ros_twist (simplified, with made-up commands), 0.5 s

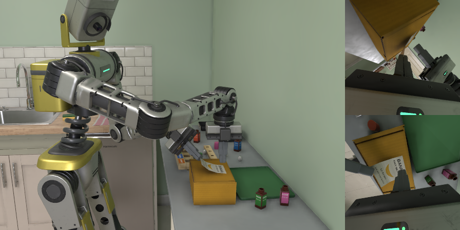R 517 -76 944, 0 0 -100, 99 13 0, 0. L 434 -56 942, 65 -64 -41, 63 15 77, 0. Base. Camera 471 -1163 1366, -11 96 -25, 99 11 0

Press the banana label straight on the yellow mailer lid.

right_twist: {linear: {x: -0.012, y: 0.007, z: -0.054}, angular: {x: 0.00, y: 0.00, z: 0.00}}
right_gripper: {position: 0.000}
left_twist: {linear: {x: 0.003, y: 0.001, z: -0.015}, angular: {x: 0.06, y: 0.20, z: -0.09}}
left_gripper: {position: 0.000}
cmd_vel: {linear: {x: 0.000, y: 0.000}, angular: {z: 0.000}}
